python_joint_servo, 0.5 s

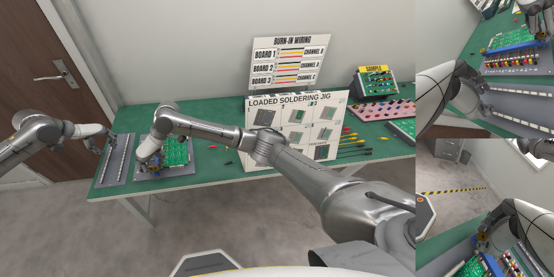R joints 56 14 -55 99 80 -79 -37, 487 145 53, 0 0 -100, -50 87 0, 18, tips 15 31 134, 26 65 136, 7 66 136, -11 46 60. L joints 26 65 -27 112 78 -61 -12, 599 343 70, 0 0 -100, -64 77 0, 31, tips 15 -27 134, 25 -74 135, 7 -74 135, -12 -75 131. Torso joints 711. Base. Camera 133 -9 597, 65 -10 -75, -15 -99 0
right.servo_j([0.979, 0.249, -0.967, 1.727, 1.404, -1.374, -0.654])
right.gripper.move(0.018)
right.move_thumb(0.015, 0.031, 0.134)
right.move_index(0.026, 0.065, 0.136)
right.move_middle(0.007, 0.066, 0.136)
right.move_ring(-0.011, 0.046, 0.060)
left.servo_j([0.456, 1.141, -0.476, 1.951, 1.364, -1.060, -0.218])
left.gripper.move(0.031)
left.move_thumb(0.015, -0.027, 0.134)
left.move_index(0.025, -0.074, 0.135)
left.move_middle(0.007, -0.074, 0.135)
left.move_ring(-0.012, -0.075, 0.131)
torso.move(0.711)
base.move(0.000, 0.000, 0.000)

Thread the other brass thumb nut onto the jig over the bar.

right.servo_j([0.976, 0.247, -0.951, 1.710, 1.443, -1.380, -0.675])
right.gripper.move(0.004)
right.move_thumb(0.013, 0.043, 0.130)
right.move_index(0.025, 0.060, 0.134)
right.move_middle(0.006, 0.059, 0.133)
left.move_ring(-0.012, -0.074, 0.131)
